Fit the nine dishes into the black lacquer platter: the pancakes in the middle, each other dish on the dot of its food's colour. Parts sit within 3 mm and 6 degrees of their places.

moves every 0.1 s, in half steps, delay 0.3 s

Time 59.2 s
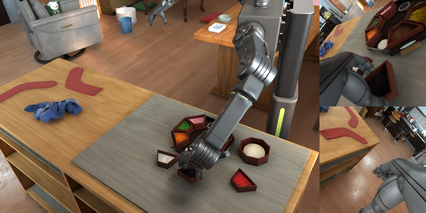C537 R483639619500600500406500535081t513490603i518589604m503590605r489590602l476588586e565586658 L511693413500600500541500409052t513494605i520430605m506429605r492466552l482467547e562613437

L547482614502550500500
L554490628502556500500
L556496633502560500500r500499499l500499499e530466509
L556498635502560500500
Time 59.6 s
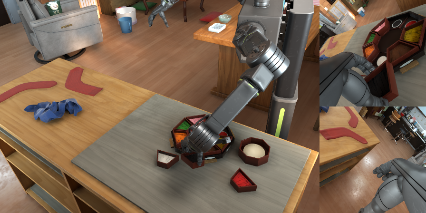C537 R483639619500600500406500535081t513490603i518589604m503590605r489590602l476588586e565586658 L515685424500600499525499403052t513494604i520430605m505430605r492467549l482466545e570605437

L556500635502560500500
L558500635502560500500
L559504637502562498500t500482499i500509500r500499499l500500499
L556506633502560498500e484496501
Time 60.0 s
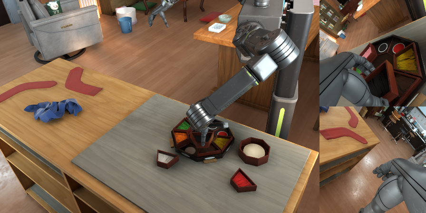C537 R483639619500600500406500535081t513490603i518589604m503590605r489590602l476588586e565586658 L524685447499600499490499401052t513494604i519430605m505430605r492466548l482465544e576598439

L550508620502552498500
L543510598502544500500
L531508569502530500500m500508499r499499499
L520506541502518500500
